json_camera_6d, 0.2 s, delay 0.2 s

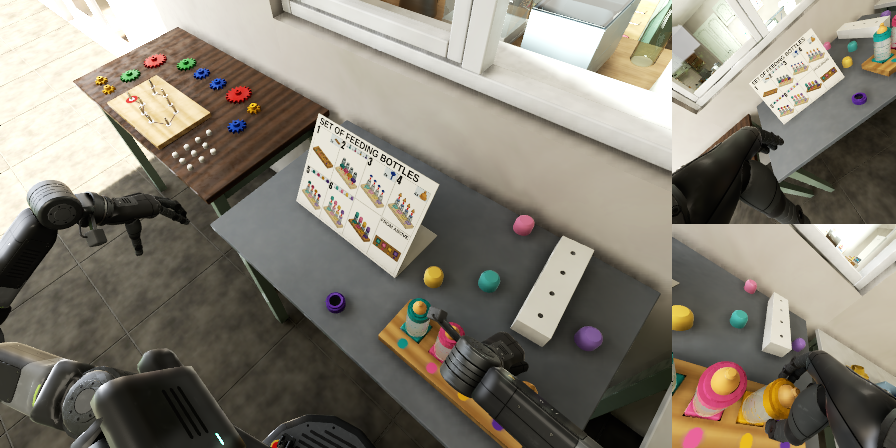R 309 280 789, 9 59 80, 87 -44 22, 55, tips 14 10 124, 23 80 126, 6 79 126, -10 43 56, -22 42 51. L -393 24 873, 10 58 81, -72 60 -34, 96, tips 15 12 123, 21 -106 124, 4 -106 125, -13 -107 122, -28 -104 102. Base. Camera 974, -10 -58 -81
{"right": {"position": [0.309, 0.280, 0.789], "rotation": [-0.483, -0.678, 0.555, 0.871, -0.439, 0.222], "gripper": 0.055, "thumb": [0.014, 0.010, 0.124], "index": [0.023, 0.080, 0.126], "middle": [0.006, 0.079, 0.126], "ring": [-0.010, 0.043, 0.056], "little": [-0.022, 0.042, 0.051]}, "left": {"position": [-0.393, 0.024, 0.873], "rotation": [0.686, 0.544, -0.482, -0.720, 0.604, -0.343], "gripper": 0.096, "thumb": [0.015, 0.012, 0.123], "index": [0.021, -0.106, 0.124], "middle": [0.004, -0.106, 0.125], "ring": [-0.013, -0.107, 0.122], "little": [-0.028, -0.104, 0.102]}, "base": [0.000, 0.000, 0.000]}

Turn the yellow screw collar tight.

{"right": {"position": [0.308, 0.280, 0.788], "rotation": [-0.963, -0.148, 0.226, 0.251, -0.798, 0.548], "gripper": 0.061, "thumb": [0.015, 0.009, 0.124], "index": [0.023, 0.085, 0.126], "middle": [0.006, 0.084, 0.126], "ring": [-0.010, 0.042, 0.063], "little": [-0.021, 0.040, 0.056]}, "left": {"position": [-0.393, 0.024, 0.872], "rotation": [0.687, 0.545, -0.481, -0.720, 0.603, -0.344], "gripper": 0.096, "thumb": [0.015, 0.012, 0.123], "index": [0.021, -0.106, 0.124], "middle": [0.004, -0.106, 0.125], "ring": [-0.013, -0.107, 0.122], "little": [-0.028, -0.104, 0.102]}, "base": [0.000, 0.000, 0.000]}
